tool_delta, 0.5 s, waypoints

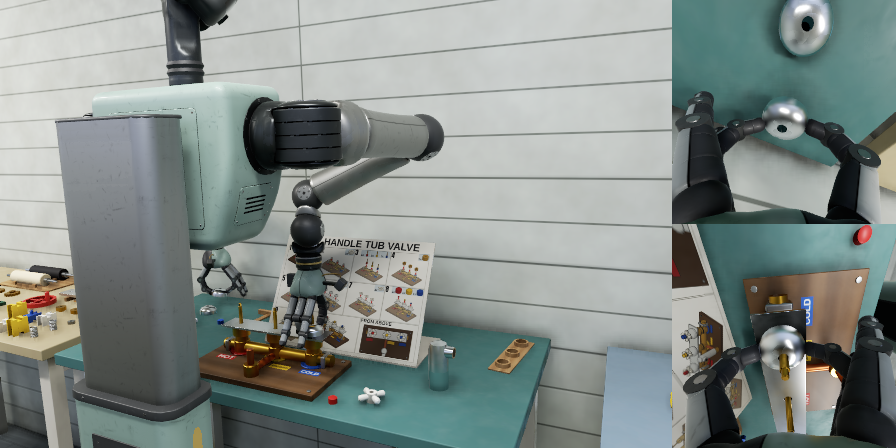R -72 451 1208, 0 100 -6, -46 -6 -89, 44, tips 0 -33 133, 23 87 141, 0 29 135, -23 87 142. L -398 505 1743, 3 100 1, -100 3 8, 42, tips 0 32 136, 23 -84 143, 0 -28 135, -23 -78 145. Base. Camera 545, -1 17 99, 100 4 0

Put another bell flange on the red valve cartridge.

R500500500500500500485t500516495i500500500m500478491r500502498 L501500492500500500485t500486492i500497498m500523486r500500500 B500500500
